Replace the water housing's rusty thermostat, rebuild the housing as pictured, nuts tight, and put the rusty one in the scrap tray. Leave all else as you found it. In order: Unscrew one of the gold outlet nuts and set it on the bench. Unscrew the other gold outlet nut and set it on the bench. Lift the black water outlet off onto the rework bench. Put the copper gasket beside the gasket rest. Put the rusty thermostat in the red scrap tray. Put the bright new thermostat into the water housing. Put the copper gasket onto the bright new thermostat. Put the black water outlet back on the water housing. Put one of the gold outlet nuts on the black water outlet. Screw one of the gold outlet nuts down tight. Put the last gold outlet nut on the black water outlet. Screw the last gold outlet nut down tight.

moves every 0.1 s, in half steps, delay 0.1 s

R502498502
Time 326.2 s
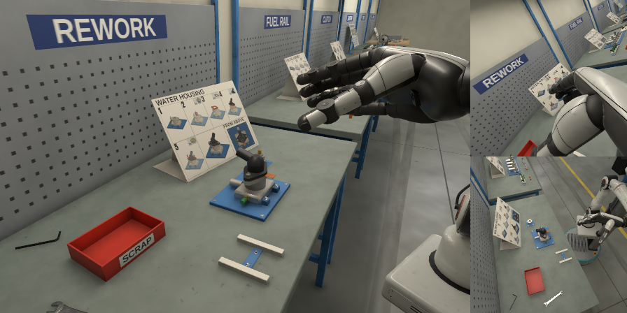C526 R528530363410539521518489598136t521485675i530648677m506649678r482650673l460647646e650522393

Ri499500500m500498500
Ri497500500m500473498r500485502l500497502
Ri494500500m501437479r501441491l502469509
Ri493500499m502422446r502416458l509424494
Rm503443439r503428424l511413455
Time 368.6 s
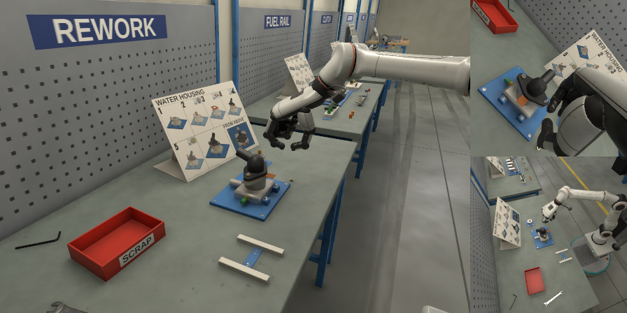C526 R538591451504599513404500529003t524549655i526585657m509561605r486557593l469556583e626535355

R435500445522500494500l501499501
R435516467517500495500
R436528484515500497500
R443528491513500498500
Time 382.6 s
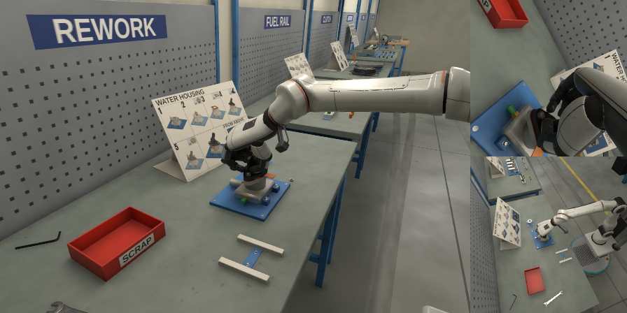C526 R510605445511593534405500531003t524549655i526585657m508562606r486557594l470555585e618536355

R501498472i499500500m501500500
R492500468
R488502469t500499500i499497499
R476504487i500495498
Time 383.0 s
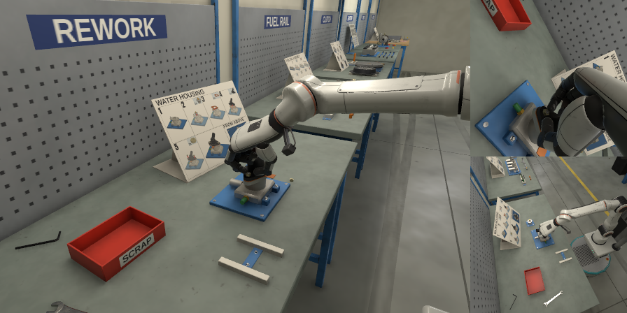C526 R512604440510593534405499531004t525549654i525588658m509562606r486557594l470555585e621535352

R470500508i500495498
R484498521i500498499
R503498529i500500501
R511498537t497504499i500501500
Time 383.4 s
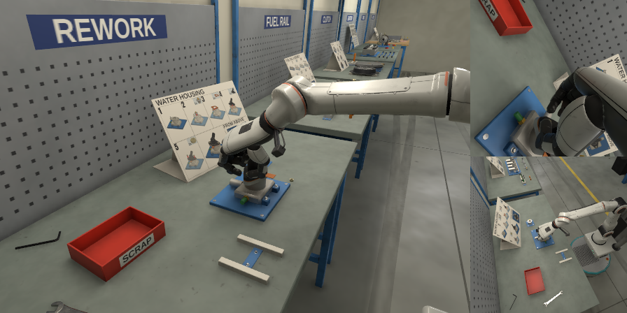C526 R507605440511594534405500531006t528545655i525584656m509561606r486557594l470555585e617536354

R516500536t495506499
R528502512t498506499
R536500491t500502500
R522500480t501499500
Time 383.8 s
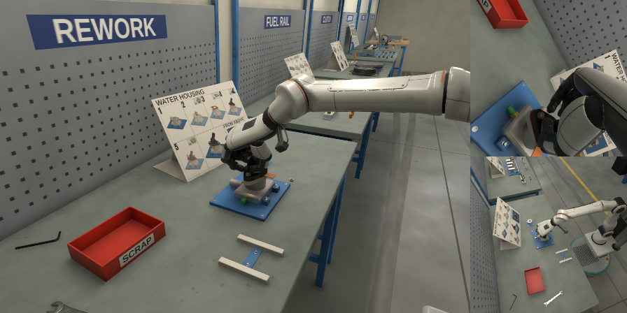C526 R510605445511593534405500531002t524550654i525585656m509561606r486557594l470555585e618536355

R501498472
R492500468i500499500
R487502471
R476502487i501495499
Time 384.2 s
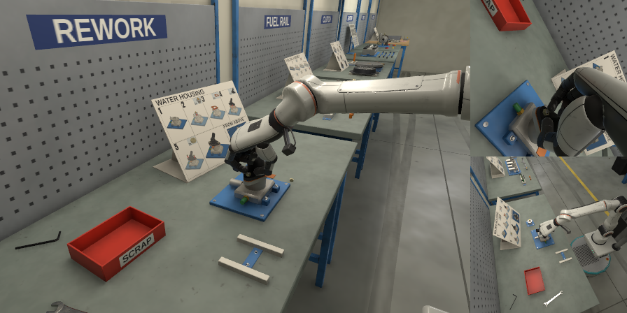C526 R512604440510593534405499531005t524549654i525588657m509561606r486557594l470555585e621535352

R470500508
R486500522
R503498529i499500500
R511498537t496503500i500501500
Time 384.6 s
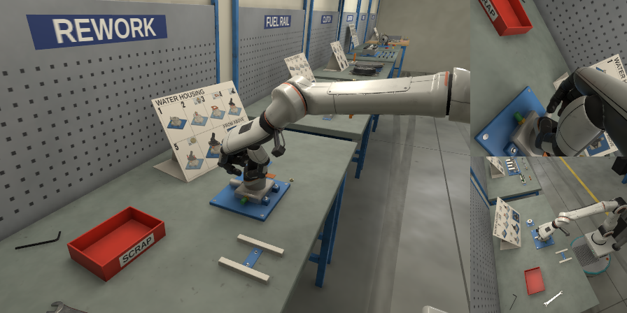C526 R507605440511593534405500531005t528546655i526584657m509561606r486557594l470555585e617536354

R518500536t493505500
R528502514t496506499
R534500490t499502499
R522498480
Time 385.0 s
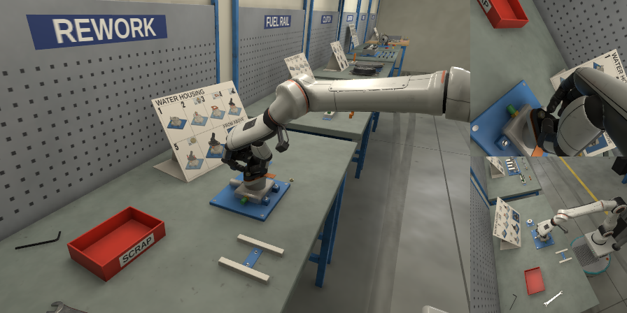C526 R510605445511593534405500531002t523550655i526585657m509561606r486557594l470555585e618536355

R501498474t501499500
R492500468
R492502468t501499500i500497499
R498504479i500495499
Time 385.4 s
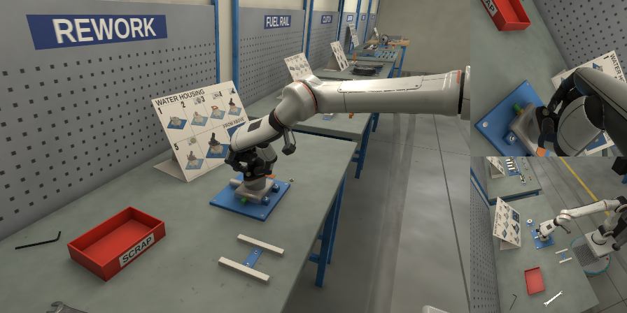C526 R512604440510593534405499531004t523549654i525588658m509561606r486557594l470555585e621535352

Ri501494498
Ri501493497
R504498499i501492497
Ri501492497
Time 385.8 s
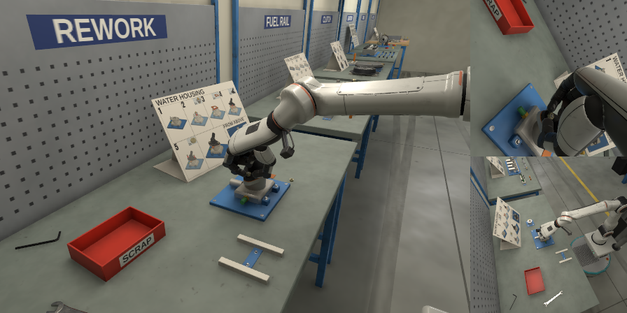C526 R511605437511593534405500531005t524549654i525588658m509561606r486557594l470555585e621535351

R500498502i501492497
R482498507i501492496
R473498515i501493497
R486498522i500499500
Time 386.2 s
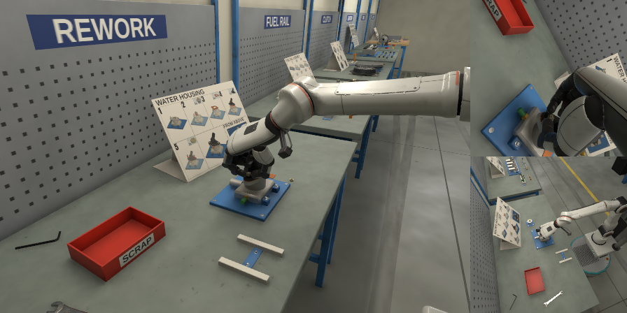C526 R509605438511593534405500531001t524549654i526582656m509561606r486557594l470555585e620535353

R505498529t500502500i499503502
R509498536t498505499i499504502
R515498529t499506499
R527502507
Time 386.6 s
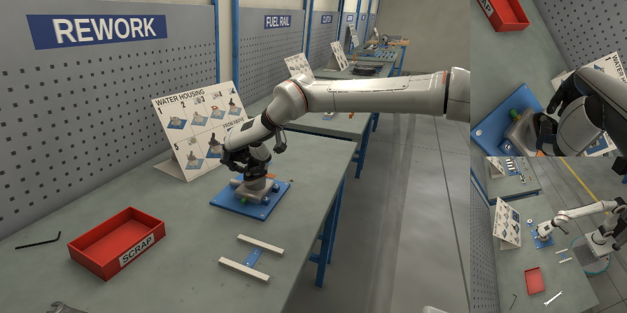C526 R508604444511593534405500531005t524546655i526583656m509562606r486557594l470555585e617536355

R534498490i500501500
R522498480t500499500
R501498472
R492500468
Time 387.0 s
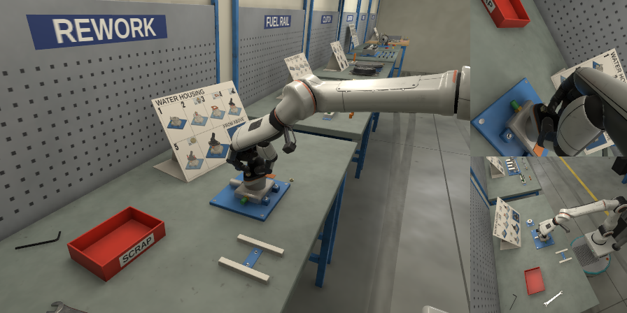C526 R513604442510593535405499531002t524550655i525585657m509562606r486557594l470555585e621535352

R488504469
R476504487i501495498
R470502508
R484498521
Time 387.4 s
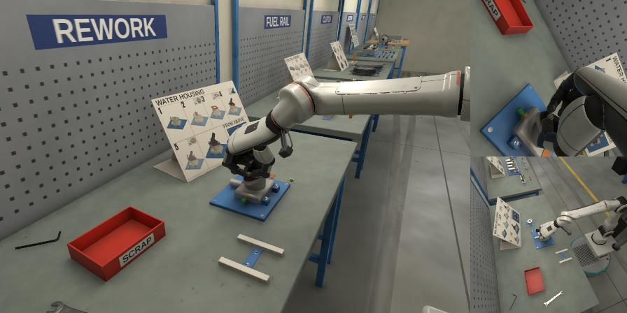C526 R509605438511593534405500531003t524549655i525585657m509561606r486557594l470555585e620535352

R503498527i499500500
R508498532t500505498i500501500
R513502529t499506498
R528502512t500506498
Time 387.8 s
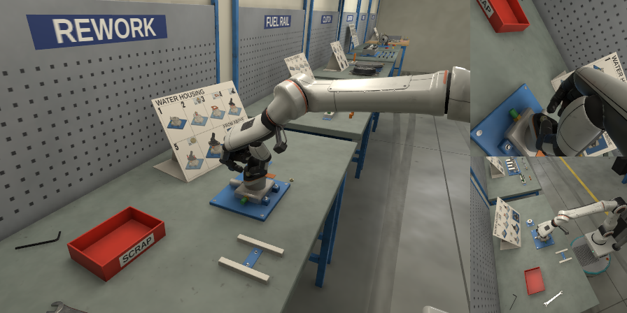C526 R508604444511593534405500531005t524547655i525585656m509561606r486557594l470555585e617536356

R536498491
R520498479t500499500
R499498471t500498501
R492500468i500499500
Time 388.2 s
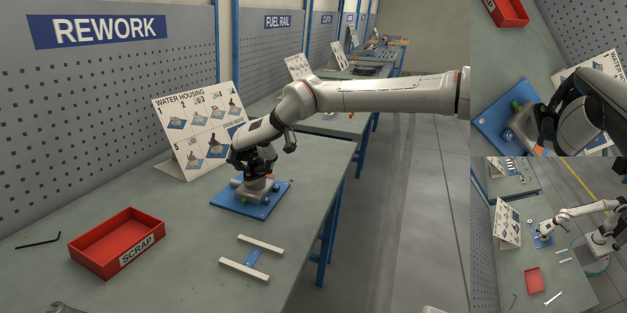C526 R513604443510593535405499531001t524551654i526586656m509561606r486557594l470555585e621535353

R494502468
Ri500495499
Ri500494498
Ri501493498
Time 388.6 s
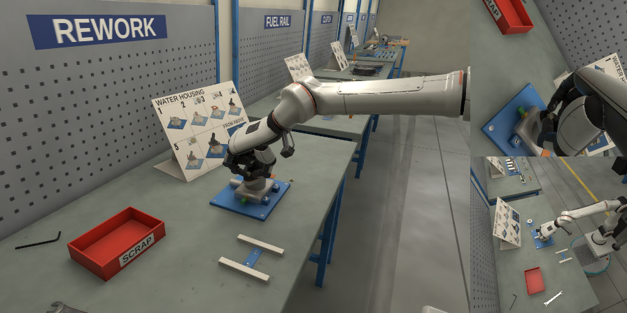C526 R511604438511593534405500531005t524549655i525589658m509561606r486557594l470555585e622535351

Ri501492497
R498500500i501491497
R483500505
R473500513i501492496
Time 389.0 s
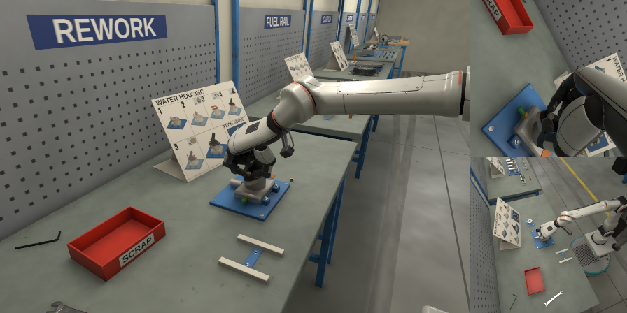C526 R510605438511593534405500531003t524549655i525585657m509561606r486557594l470555585e620535353

R486498522i500499499
R503496529i499503501
R509498536t497504499i499504502
R514500531t497506498
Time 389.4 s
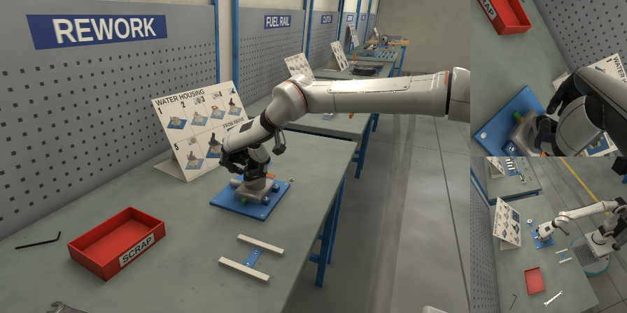C526 R508604442511593534405500531006t525545656i526582656m509561606r486557594l470555585e617536355

R527502509
R534498490t500502499i500501500
R522498480t500499500
R501498472
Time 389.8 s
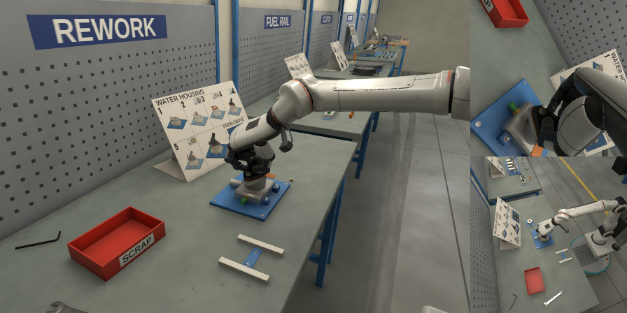C526 R513604444511593534405500531001t524550654i525584657m509562606r486557594l470555585e621535353

R492500468
R486504469
R474504485i501495498
R470500508i501495498
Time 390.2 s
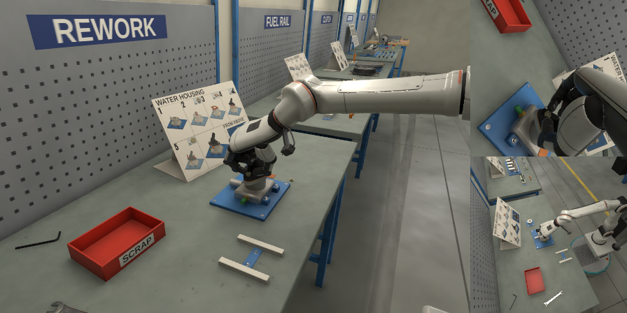C526 R511604438511593534405499531004t524549654i525588658m509562606r486557594l470555585e621535352

R486498522i500499499
R503498529
R511500537i500501501
R516500536t495505499
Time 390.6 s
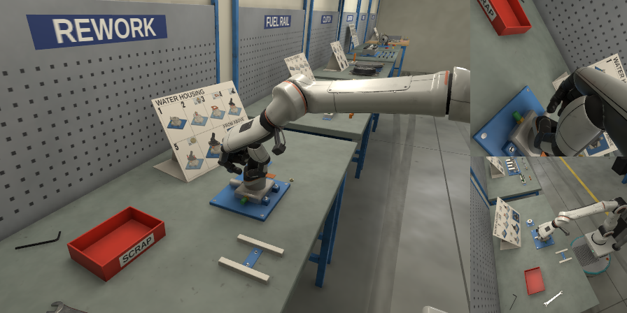C526 R508604442511593534405500531007t526545656i526584656m509561606r486557594l470555585e617536355

R528502512t499506499
R534498490t500502500
R520498479
R501498474t500499500
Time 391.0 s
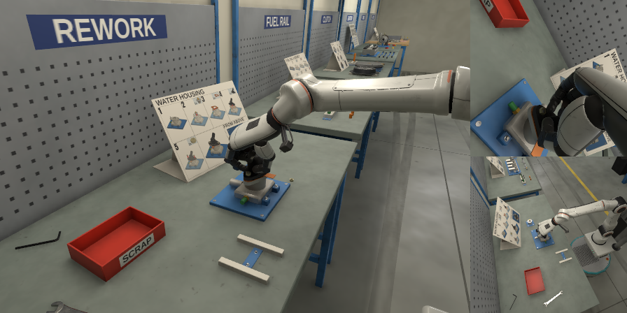C526 R512604444511593534405500531001t524550654i526585657m509561606r486557594l470555585e620535354

R492500468
R492502468t501499500i500497499
R498504479i500495498
Ri500494497
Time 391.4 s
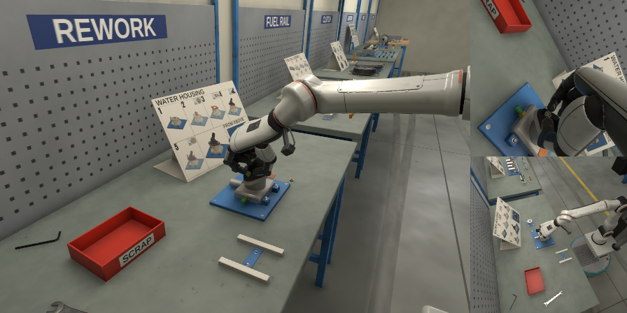C526 R511604438511593534405499531004t524550654i525589658m509561606r486557594l470555585e621535352

Ri501493497
hold
Ri501492496
R498498500i502491496
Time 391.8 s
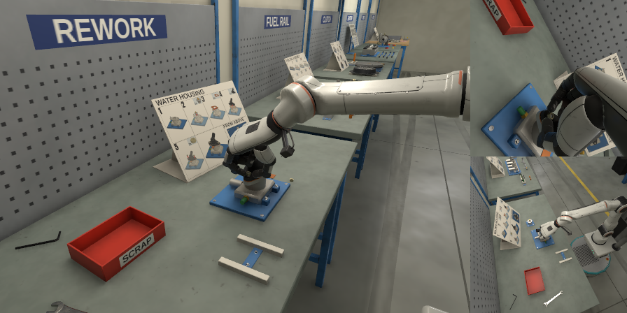C526 R511604438511593534405500531005t525549655i525588658m509561606r486557594l470555585e621535351

R483498505
R473498513i501492496
R486498522i500499499
R503498529t499501500i499503502
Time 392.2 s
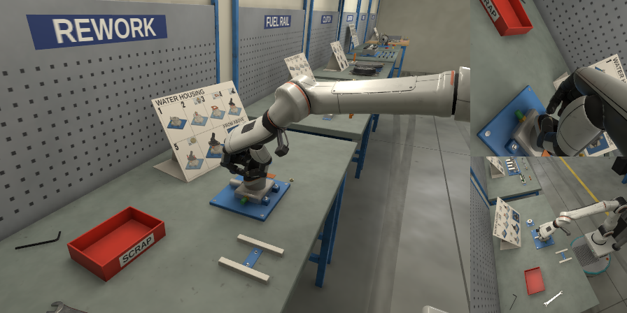C526 R507604439511593534405500531001t525548655i526580654m509561606r486557594l470555585e618536354

R509498536i499504502
R514500531t496505498i499504502
R527502509t499505499
R534498490t500502500
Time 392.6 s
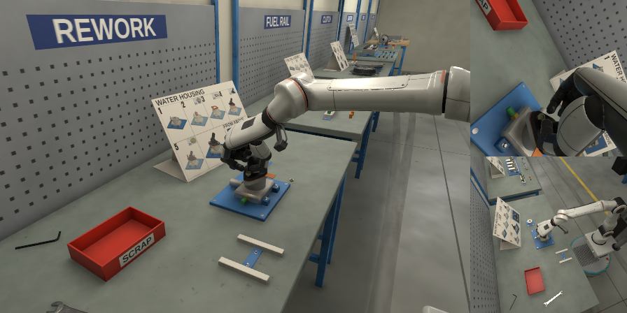C526 R509604445511593534405500531003t524548655i525583656m509562606r486557594l470555585e617536356

R522498480
R501498472t501499500
R492500468
R492504468
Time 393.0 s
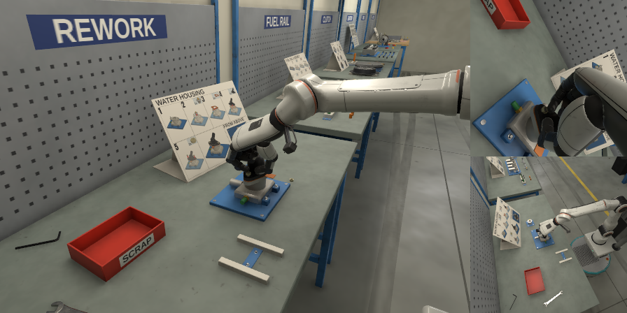C526 R512604442510593535405499531003t524550655i525587657m509562606r486557594l470555585e621535352

R498504479i501495499
Ri501494498
Ri501493497
Ri501492497
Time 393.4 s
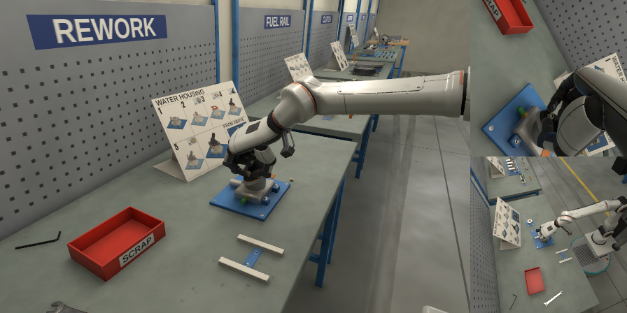C526 R511604438511593534405500531005t524549654i525589659m509562606r486557594l470555585e622535351

Ri501492496
R498498500i502491496
R480498506i502491496
R471498515i501492496
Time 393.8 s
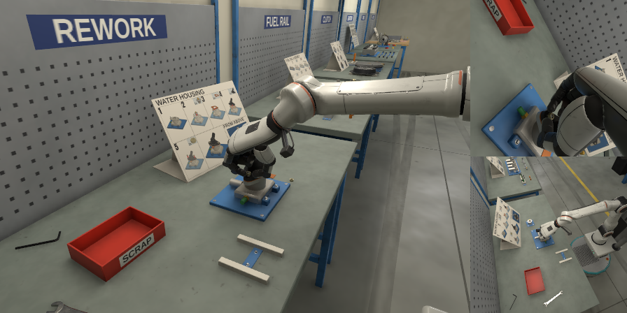C526 R510604438511593534405500531002t524549654i526584656m509561606r486557594l470555585e620535353

R484498521i499500500
R501498525i499504502
hold
Rt496507498i499503502
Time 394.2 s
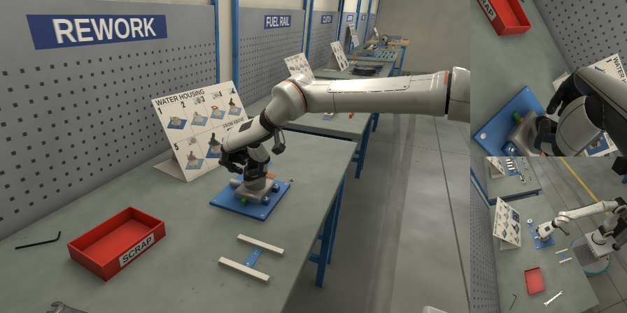C526 R507604441511593534405500531006t526544656i526582656m509562606r486557594l470555585e617536355

R499500504t498507498
Rt499508498
Ri500501500
R502502500496500501500t501509498
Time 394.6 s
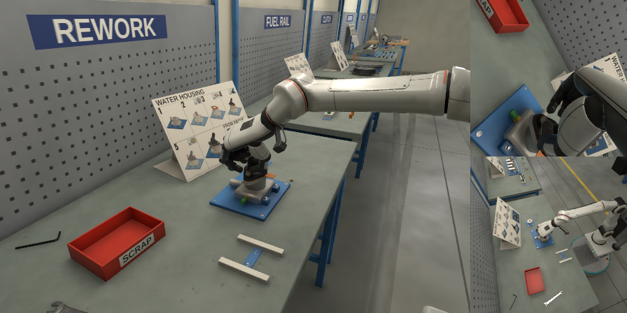C526 R508604442511593534405500531006t523545656i525584657m509562606r486557594l470555585e617536355

R506502501487502504500t501509497
R508502502482502507500t502509497
R508502502482502507500
R506500499489502504500t503506498
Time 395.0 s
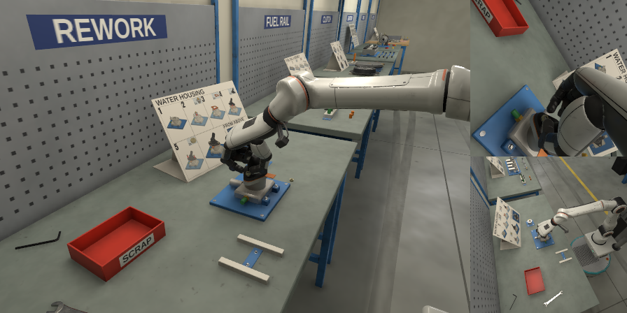C526 R509604442509596527405500531003t522549655i525585657m509562606r486557594l470555585e617536356

hold
R500500498498502502500
Rt503502499i500499500
Rt502499500i501495500
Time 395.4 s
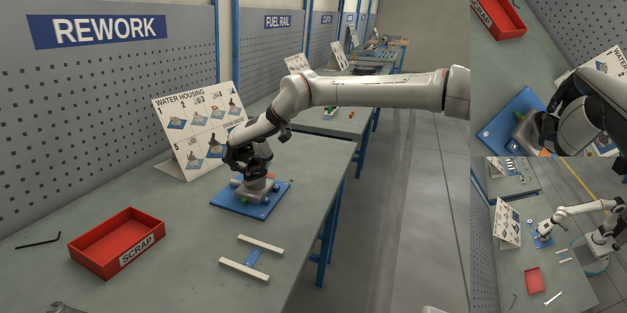C526 R509604442507597522405500532000t523552654i525585657m509562606r486557594l470555585e617536356

Rt501498501
Ri500495500
Ri500495500
Ri500495500
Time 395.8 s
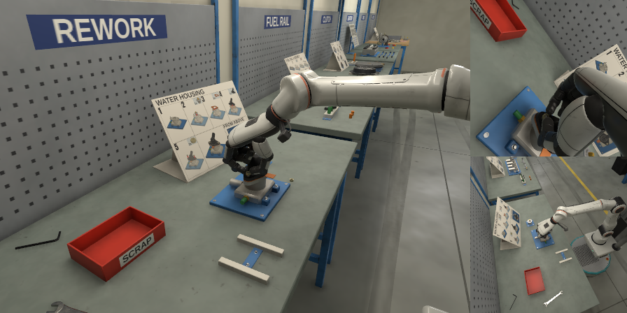C526 R509604441507597521405500533000t524550655i526579657m509561606r486557594l470555585e617536356

R502498500t500502500i500499499
Rt501504498i501497497m500500497r500500497l500501498
Rt501505498m500500495r500500496l501500496
Rt501505498i501496498r500500496l501500496
Rm500500495r500500496l501501496
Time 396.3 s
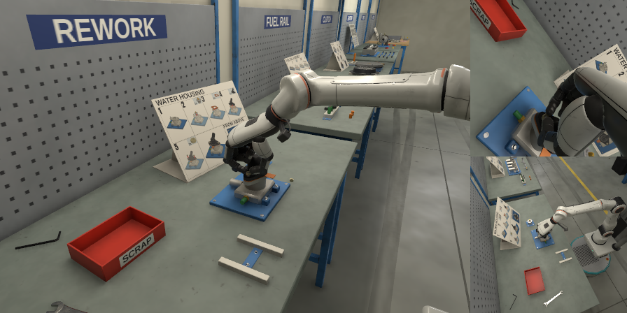C526 R509604441507597521405500533000t524551654i526578656m509561601r486557591l470555581e617536356

Rm500500496r500500496l500501497
Rm500500496r500501496l500501497
Rm500501497l500501498
hold
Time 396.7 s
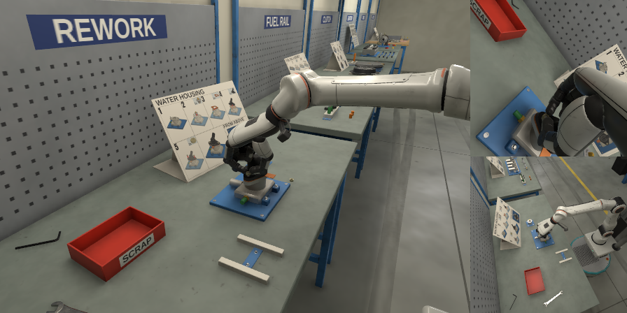C526 R509604441507597521405500533000t524551654i527578657m509562596r486558586l470557577e617536356

R502496500r499501499
R502496500500490500500
R502498498500476500500
R502498498500468500500t500505498i500495498m500500498r500501498l500500499
R502498498500468500500t500506498m500500497r500501497l500501498
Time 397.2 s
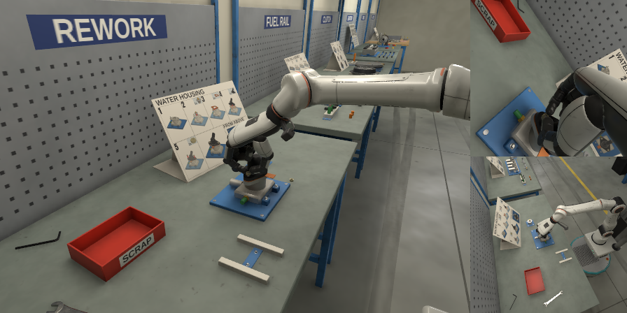C526 R509604441505597522403500524000t525551654i526578657m509563596r486558585l470557577e617536357

R502498498500468502500i501494497m500501496r500501497l500501497
R502498500498468502500m500501497r500501497l500501497
R502498500498468502500
R502498498500468500500t501506497m500500498r500502498l500501498
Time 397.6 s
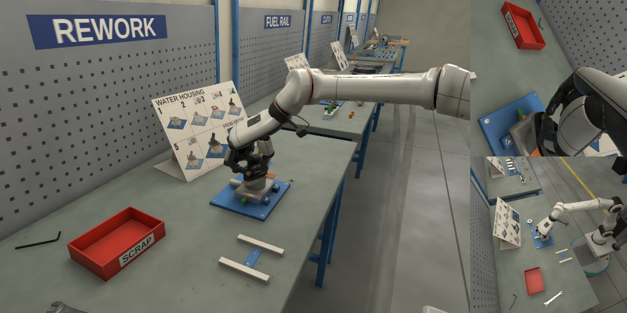C526 R509604441499597523400500496000t524551655i526578657m509564591r486559582l469559574e615537361

R502498498500468500500
R502498500498468500500
R504494501498478500500
R502486500
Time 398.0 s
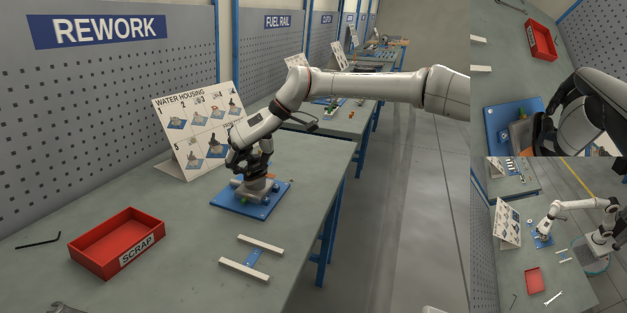C526 R508604441494597522404500473000t525551655i526579657m509563590r486561580l468559572e613539365

R503480493498498500500
R505476485t500505498m500501499r499501499
R504476478
R502480478
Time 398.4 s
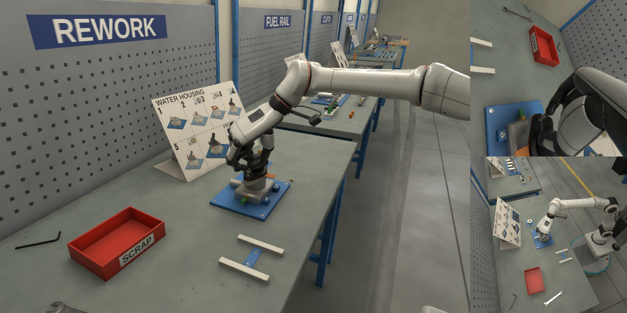C526 R509600439493597522404500471000t525552655i526578657m509564589r486561580l468560572e614538364

R503486484r500500499
hold
Rt500506497
hold
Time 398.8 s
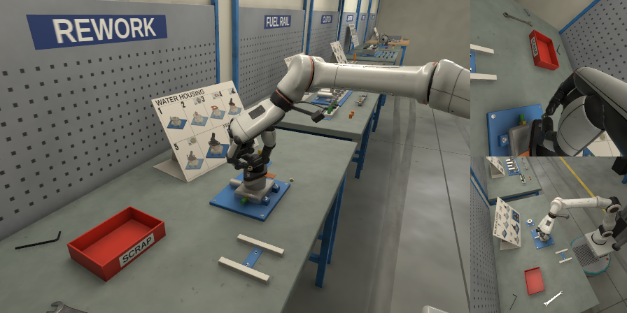C526 R509597437493597522404500471000t525551655i526578657m509564589r486561579l468560572e615538363

hold
R504500489498506500500
R507500475494514499500
R512500460492522500500
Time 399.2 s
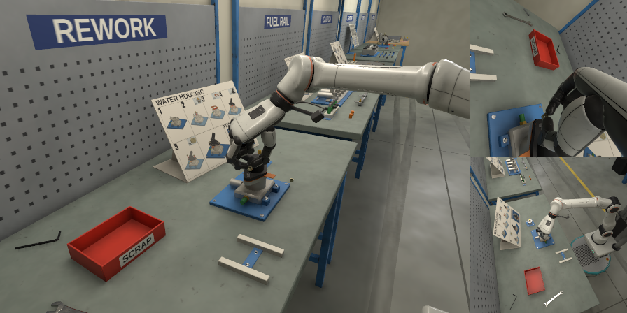C526 R509598436494598521404500472000t525552655i526578657m509564589r486561579l468560572e615538362

R514502446488528500500
R516514438488530498500
R514530436488530498500
R513554443490524498500
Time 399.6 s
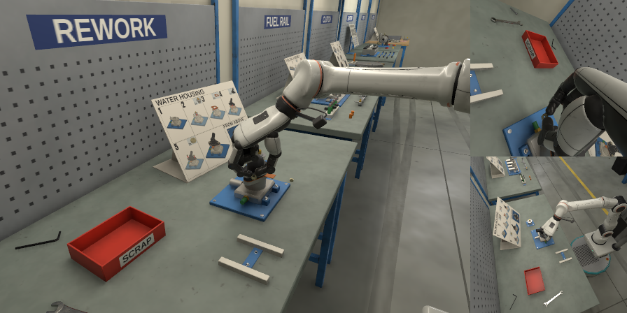C526 R512601423499599512400499495000t525552655i526578657m509564589r486561579l468560572e624535352

R508578457494514499500
R504592470498506500500
R502586478500502500500
R501568484
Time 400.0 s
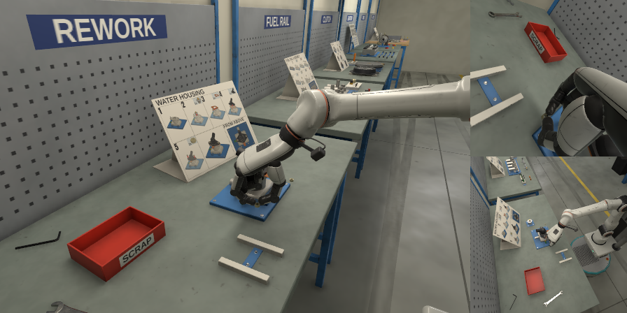C526 R513616415501600509400500505000t525552655i526578657m509564589r486561579l468560572e626534349

R502550490
R503532496
R502524498
R500512500
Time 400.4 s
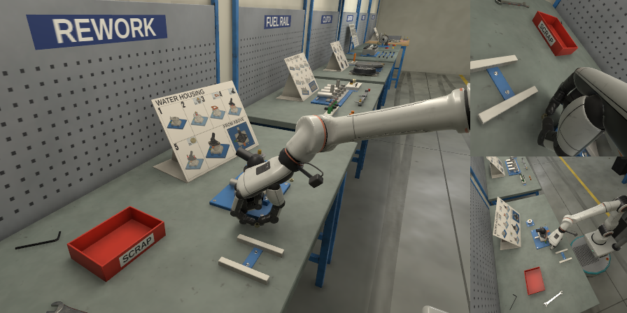C526 R513628412501600509400500505000t525552655i526578657m509564589r486561579l468560572e625534350

R502504500
hold
hold
hold
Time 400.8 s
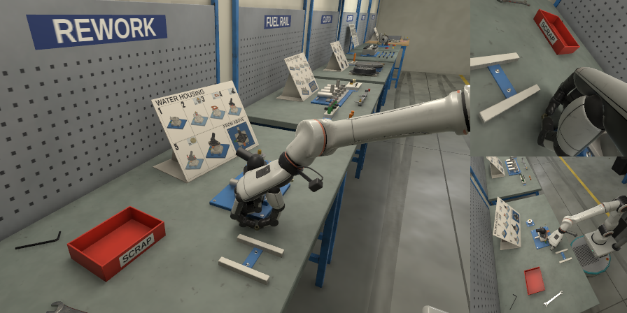C526 R513630412500600509400500505000t525551655i526578657m509564589r486561579l468560572e624534350

Rt500503499i500498499
Rt500499500i500501500
hold
Rt500498500i500502500
Rt500497500i500503500
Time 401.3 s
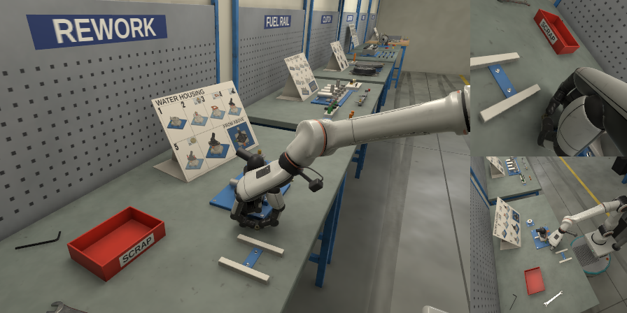C526 R513630412501600509400500505000t524550655i526579657m509564589r486561579l468560572e624534350

Rt500495500i499505500m500499502r500499501l500499501
Rt500498500i499505500m500499507r500496504l501498505
Rm500497510r500495507l501498504
Rm500498511r500498509l501498508
